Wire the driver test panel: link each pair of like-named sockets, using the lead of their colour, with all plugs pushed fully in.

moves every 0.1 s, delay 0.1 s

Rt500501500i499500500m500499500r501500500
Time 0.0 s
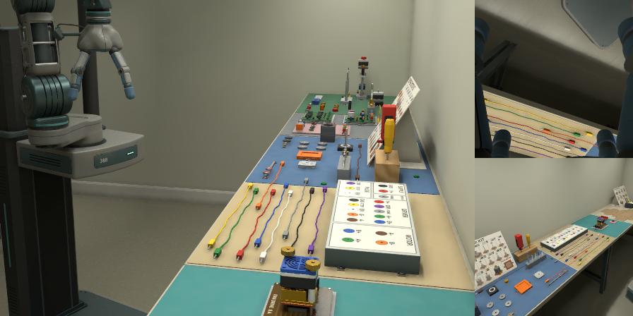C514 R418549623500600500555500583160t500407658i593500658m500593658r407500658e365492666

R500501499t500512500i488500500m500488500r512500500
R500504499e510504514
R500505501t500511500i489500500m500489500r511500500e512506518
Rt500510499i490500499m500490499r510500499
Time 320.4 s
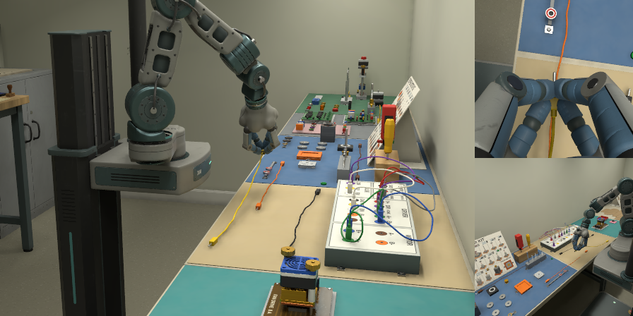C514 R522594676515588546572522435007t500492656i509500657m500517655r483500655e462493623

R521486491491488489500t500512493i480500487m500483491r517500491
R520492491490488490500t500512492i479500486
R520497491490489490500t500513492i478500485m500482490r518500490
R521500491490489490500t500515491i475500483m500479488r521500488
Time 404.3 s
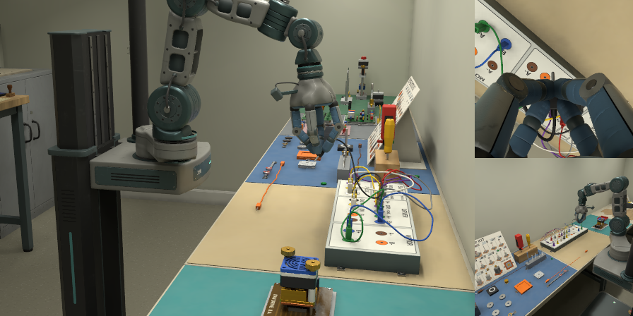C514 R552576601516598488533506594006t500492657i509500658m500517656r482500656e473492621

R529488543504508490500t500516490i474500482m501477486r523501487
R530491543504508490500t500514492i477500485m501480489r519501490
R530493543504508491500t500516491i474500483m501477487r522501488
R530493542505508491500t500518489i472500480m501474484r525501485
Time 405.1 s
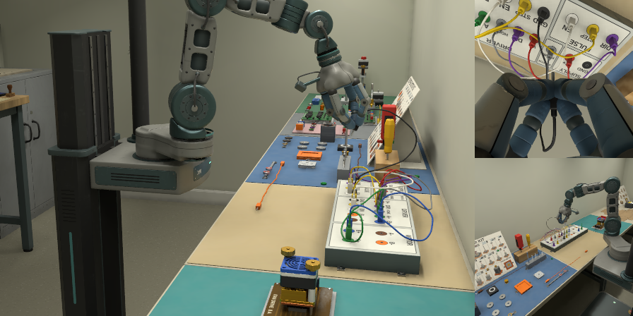C514 R579570638539592494554482582006t500492657i509500658m500517656r482500656e485493630

R532522532504507493500m501473483r526501484
R531532525504507493500m501473483r526501484
R528539520505508492500m501473483r526501485e530512512
R524544516505508491500m501473483r526501485
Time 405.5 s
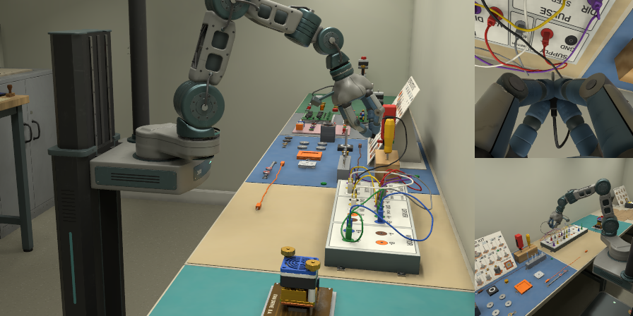C514 R593583650547588495561472574006t500492657i509500658m500517656r482500656e498496637

R519547512505507491500m501473483r526501485
R513546509504505493500m501473483r526501484
R508543504503503496500m501473483r526502484
R504534501m502473483r526502484
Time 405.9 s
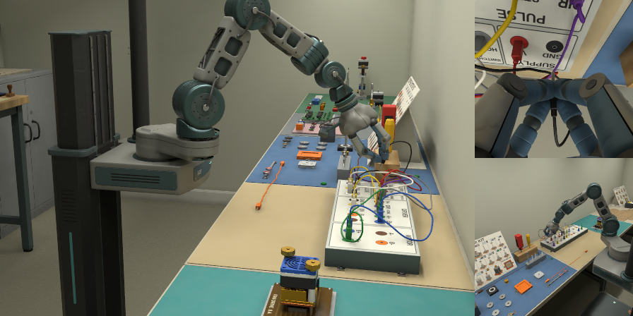C514 R599601655555583496564461567006t500492657i509500658m500517656r482500657e510502642

R501525500501500499500m502473483r526502484
R499513500m502473483r525502484
R499504499t500514492i478500486m502480489r518502490
Rt500513492m502481489r517502490
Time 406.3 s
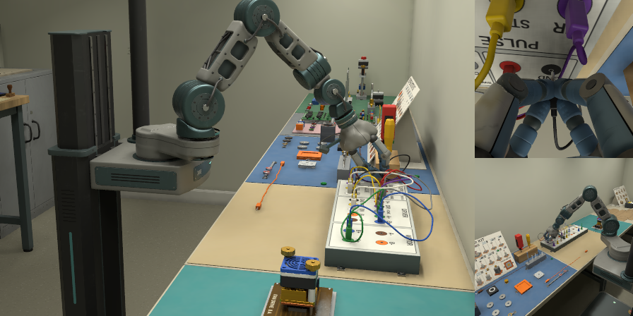C514 R600608655556583496563460566006t500492657i509500658m500517656r482500656e513505644

R500500499m502481489r517502491
Ri478500486m502481488r518502490
Rm500482489r519500489
R499502499499500496500
R498506499499500489500m500482490
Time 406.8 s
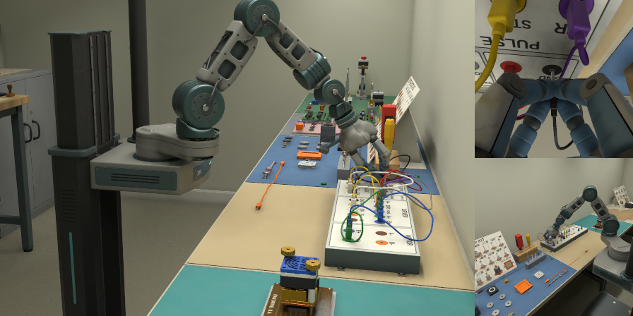C514 R600608655556582496563460567007t500492657i509500658m500517656r482500656e513505644

R497507499499500487500r519500490
R499504499t500514492i477500485m500480489r520500489
R502503500i478500486m500482490r519500490
R504502500t500515491i476500484m500479488r521500488
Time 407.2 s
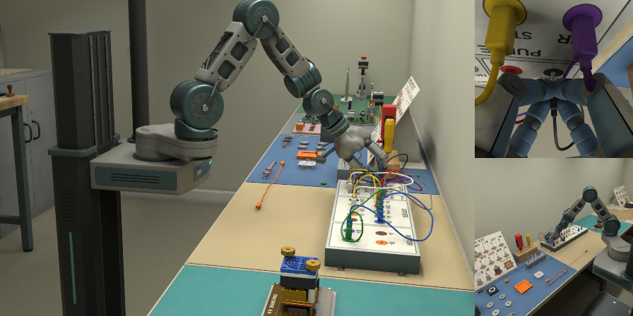C514 R600610654566575495557453567007t500492657i509500658m500517656r482500656e513506645

R503502500500500501500t500517490i473500482m500476486r524500486
R501501500500500502500t500516490i475500483m500478487r522500487
R499501500500500505500t500513492i478500486m500482490r519500490
R497500499501500509500
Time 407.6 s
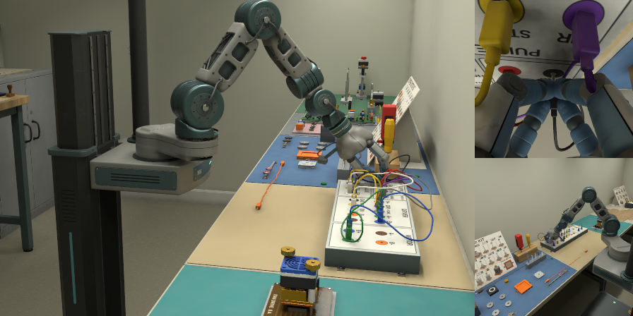C514 R600611654564576495559455567006t500492657i509500658m500517656r482500656e514506645

R496500499501500511500
R496500499501500512500t500515491i476500484m500479488r521500488
R497500500501500509500t500517490i473500482m500476486r524500486
R499500500500500505500t500519488i470500479m500474484r527500483
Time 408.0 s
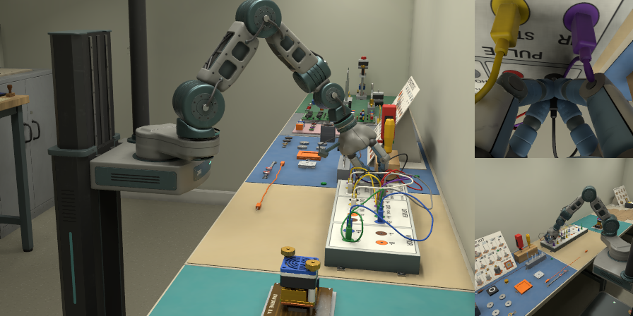C514 R599611654552585496565463567006t500492657i509500658m500517656r482500657e515505643

hold
hold
Ri471500479
hold
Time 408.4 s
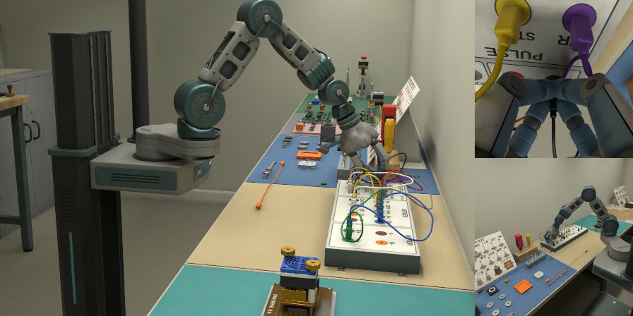C514 R599611654550587496566465567006t500492657i509500657m500516656r482500657e515505643

hold
R501501500501500508500
R502501500501500516500t500525482i462500469m500466475r536500474
R503502499501500520500t500526481i460500466m500464473r538500472
R502503499501500521500t500526481m500463472
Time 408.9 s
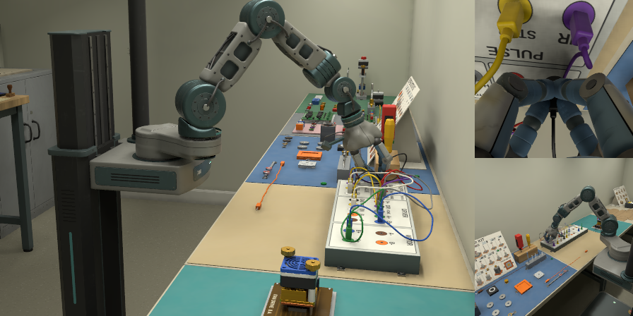C514 R599611654537593497570474566005t500492656i509500657m500516656r482500656e520507643

R501504500501500521500t500526481r538500471
R501503500501500519500
R500503500501500513500i460500465
hold
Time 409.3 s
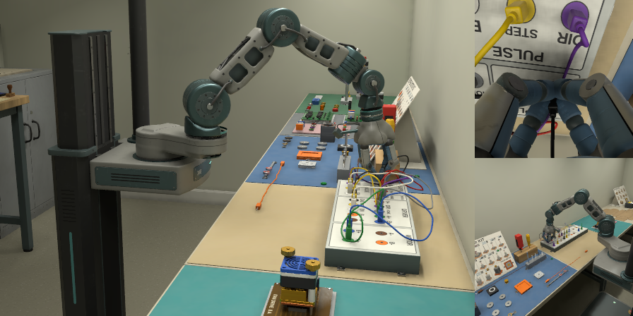C514 R599611654511599499575492566004t500493656i509500657m500516656r482500656e530513645

hold
hold
hold
R498504500500500504500i460500466m500464473r538500472
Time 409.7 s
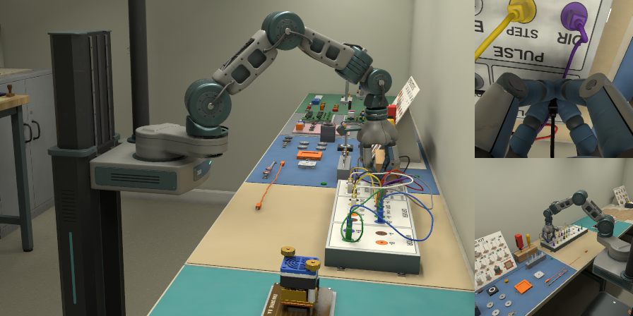C514 R600611654510600499575494566004t500493656i509500657m500516655r482500656e530513645

R499504500500500506500t500525482i461500467m500465474r537500473
R499503500500500505500t500516488i472500478m500473482r528500481
R499502500t500498497i495500493m500492495r510500494
R499501500t500485501i513500499m500506501r496500500
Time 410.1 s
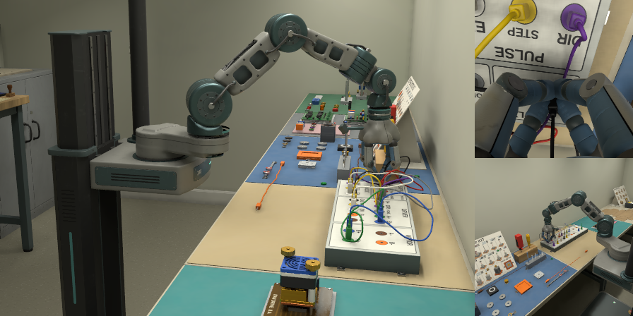C514 R599611654505600499575497566006t500491655i509500657m500516656r482500656e532514645

R499499500t500485502i515500501m500508502r494500501
R500494499500500502500m500508502r494500501
R503489499501500502500m500507502r495500501
R509489499501500502500m500502501r498500501
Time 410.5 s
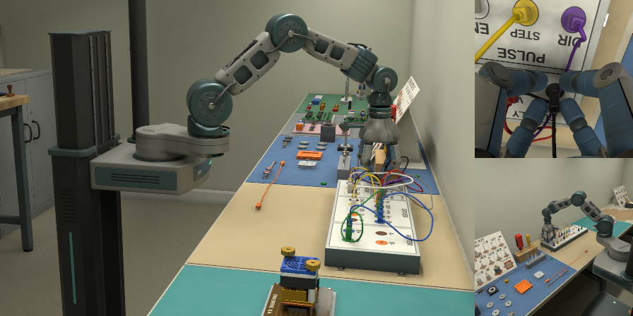C514 R599609654502600500575499566029t500477657i523500657m500524657r476500657e533514645

R513492499500500502500r500500501
R510497500m500498500r501500500
hold
hold
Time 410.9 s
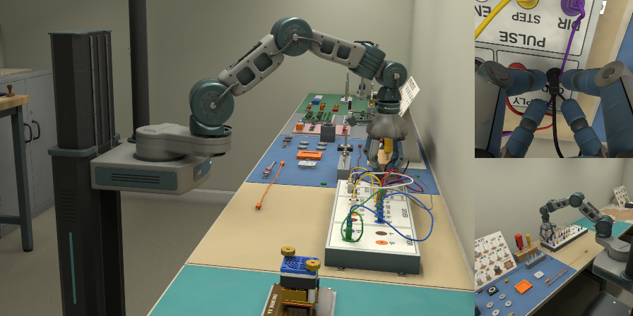C514 R603607654500600500575500566029t500476657i524500658m500524658r476500658e536517646

Rt500505500i495500500m500494500r506500500
Rr505500500
Rt500505500i495500500m500494500r505500500
Rt500505500i495500500m500494500r505500500
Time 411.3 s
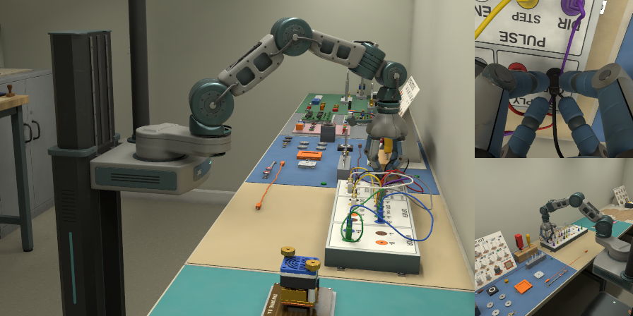C514 R603607654500600500575500566019t500481657i520500658m500519658r480500658e536517646

Rt500505500i495500500m500494500r505500500
Rt500505500i495500500m500494500r505500500
Rt500505500i494500500m500494500r505500500
Rt500505500i494500500m500494500r505500500
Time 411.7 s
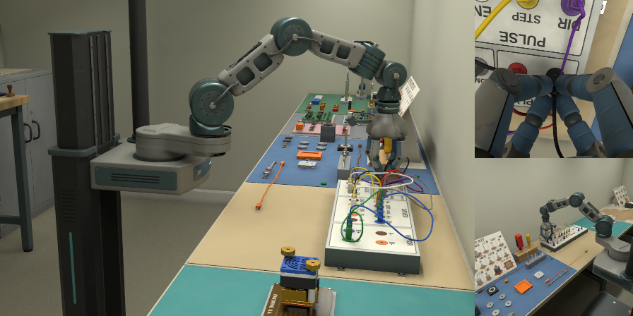C514 R603607654500600500575500566007t500487657i514500658m500513658r486500658e536517646

Rt500505500i494500500m500494499r505500500
Rt500501500i494500500m500494499r506500500
R500501500t500506497i491500495m500490495r508500496
Rt500516490i476500484m500475484r523500485
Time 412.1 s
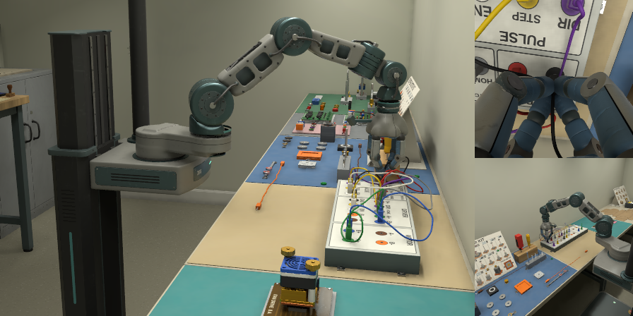C514 R603606654501600500575500566003t500488658i511500659m500511659r488500659e535517646

Rt500526483i463500471m500462471r537500472
Rt500528481i461500468m500459466r539500468
hold
Rm500460467
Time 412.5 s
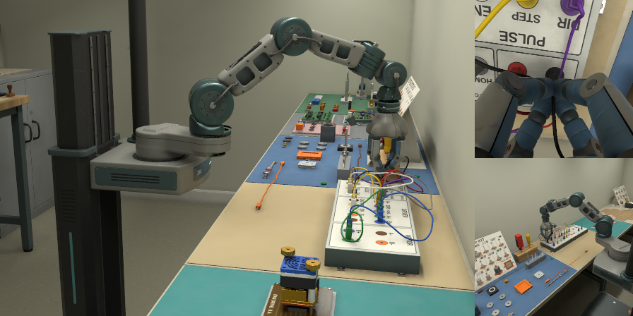C514 R603606654501600500575500566000t500490657i508500657m500508658r490500657e535517646

Rt500525484i466500474m500465473r534500474
Rt500521487i471500479m500470478r530500479
R499503500t500517490i476500484m500475483r525500484
Rt500514493i481500489m500480488r519500489
R499503500500500501500t500510496i487500493m500486492r513500493
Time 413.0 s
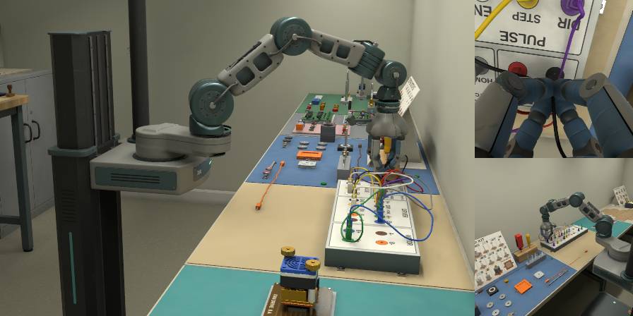C514 R603606654501600500575500566000t500490658i509500657m500508658r490500658e535516646

R499504500t500507497i492500496m500491495r508500496
hold
R499507500
R499509500
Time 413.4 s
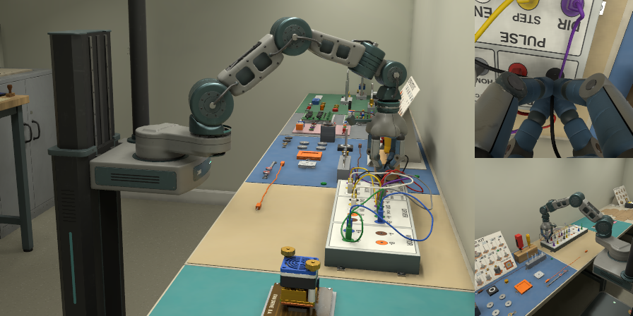C514 R603606654500600500575500566001t500489658i509500658m500509658r489500658e536517646

R499512500t500508496i490500495m500489494r511500494
R499515500t500509495i489500494m500487493r512500493
R499517500t500510495i488500493m500486493r513500493
R499517499i487500492m500485492r514500492
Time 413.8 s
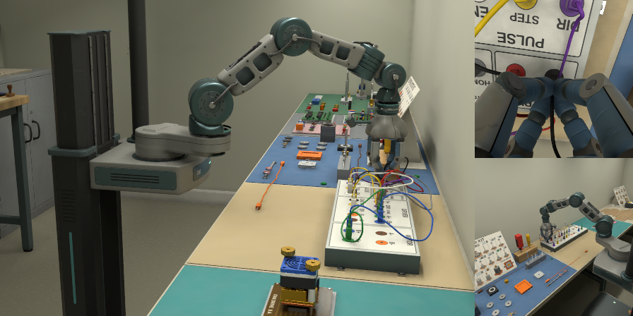C514 R603608654501600500575500566001t500489658i509500657m500509658r489500658e536517646

Rt500512494i486500492m500484491r515500492
Ri485500491m500483490r517500491
Rt500513493i483500490m500482489r518500490
Rt500514493i482500489m500481489r519500489
hold
R499512498t500507495i490500493m500489493r511500493
R499508498t500495499i505500498m500505498r497500498
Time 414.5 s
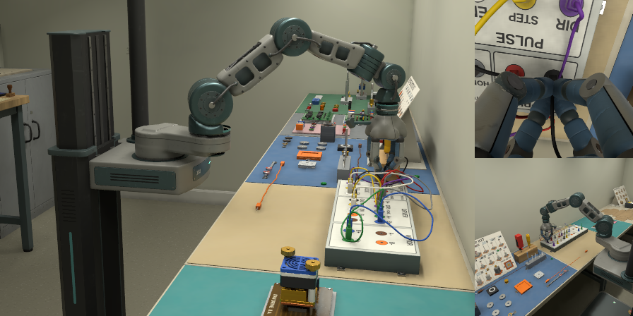C514 R603608654501600500575499566000t500489658i509500657m500509658r489500658e536517646

R499504498t500486500i515500500m500516500r487500500
R499500498t500485501i517500501m500518501r485500501
R500496499t500488501i515500502m500518501r485500501
R500492500t500496500i507500501m500508501r493500501
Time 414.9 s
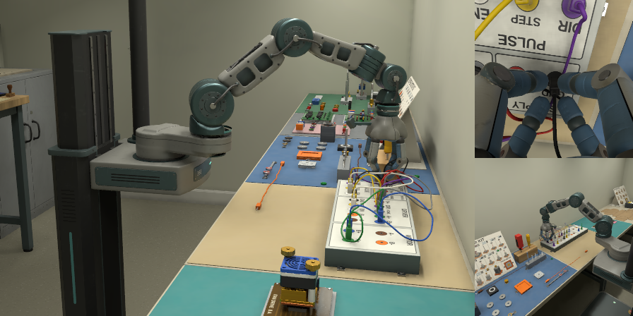C514 R603608653500600500575500566031t500475658i524500657m500524657r476500657e536517646

R500487501i502500500m500502500r498500500
R500480500m500498500
R497470499500499500500
R492466498499496500500r501500500e487488497
